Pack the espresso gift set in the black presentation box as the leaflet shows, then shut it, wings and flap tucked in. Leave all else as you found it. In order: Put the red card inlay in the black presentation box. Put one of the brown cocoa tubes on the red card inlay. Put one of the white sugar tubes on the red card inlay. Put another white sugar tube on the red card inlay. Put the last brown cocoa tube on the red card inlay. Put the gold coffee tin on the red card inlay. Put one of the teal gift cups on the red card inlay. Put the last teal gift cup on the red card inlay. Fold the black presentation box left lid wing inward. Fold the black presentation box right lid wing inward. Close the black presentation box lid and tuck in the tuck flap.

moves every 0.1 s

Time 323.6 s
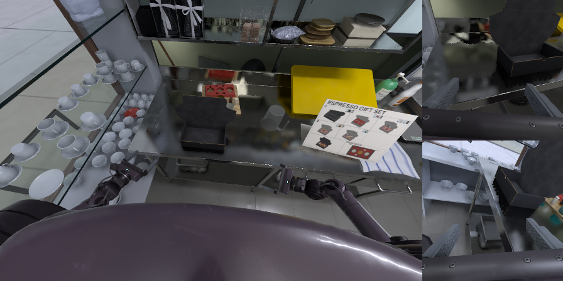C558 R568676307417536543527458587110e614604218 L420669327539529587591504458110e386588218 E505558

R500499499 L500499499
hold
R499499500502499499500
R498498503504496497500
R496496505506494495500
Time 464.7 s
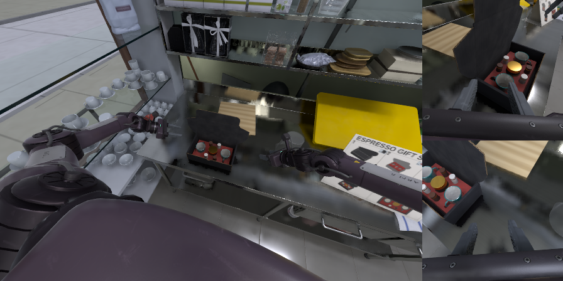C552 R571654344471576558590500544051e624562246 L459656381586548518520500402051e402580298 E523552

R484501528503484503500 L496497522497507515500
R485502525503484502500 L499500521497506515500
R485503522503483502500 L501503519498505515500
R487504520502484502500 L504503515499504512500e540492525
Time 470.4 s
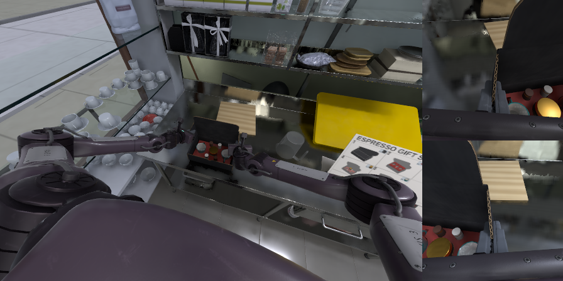C552 R540660365512553584599496488002e595584268 L477660385537553576588504454003e399578295 E523552

R495504494509516501500 L503504491506485494500
R495505494510515501500 L503505491507486493500
R495505494511514501500 L503506491508487492500
R495507493512512500500 L503508490509489492500
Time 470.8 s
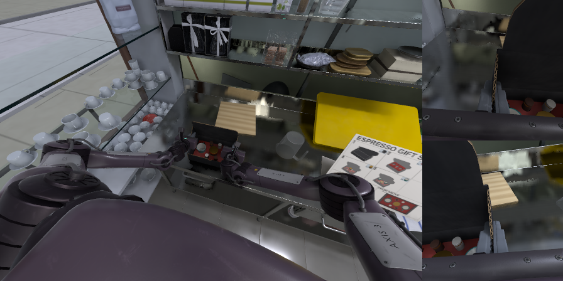C552 R538662363530539587594503466002e583589271 L478662382524538589597499475003e403588294 E523552

R496509492513510499500 L502510490511492492500
R496511490514506497500 L501512490513496493500
R497511490514502495500 L500513490514499494500
R499510492512499494500 L499512492512502497500
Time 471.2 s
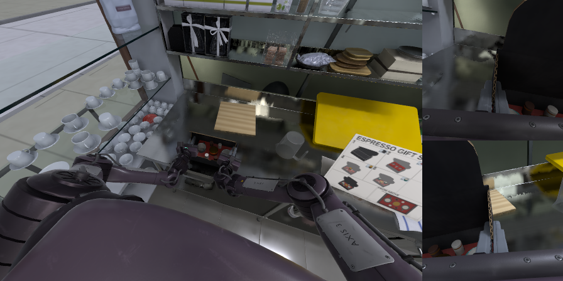C552 R536667360537515592592508462002e568594273 L477666378521514597598494479003e413602291 E523552

R499510495508497494500e477523486 L499511494510504500500
R500507495506497493500e481533476 L499509495508505501500
R500505494504497494500e486528477 L499508496506504501500
R501503496502498496500e491516486 L500506496503503501500
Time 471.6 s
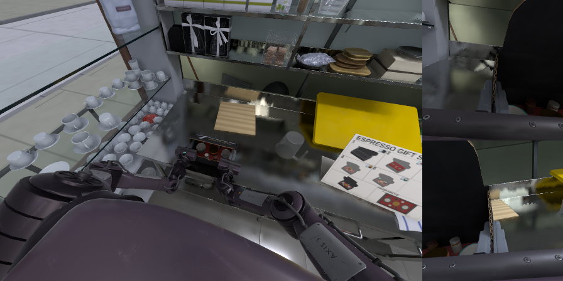C552 R536670358532502595595503468002e559605265 L476669377527501596596498473002e419608289 E523552

hold
hold
L500499499500500500500
hold
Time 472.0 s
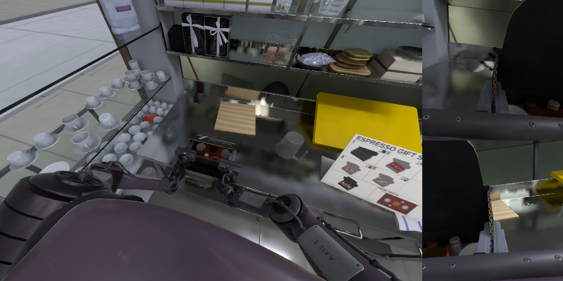C552 R536670358532501595595503468002e558606263 L476669377527500596596498473002e419609289 E523552

hold
hold
hold
R501500498500501499500
hold
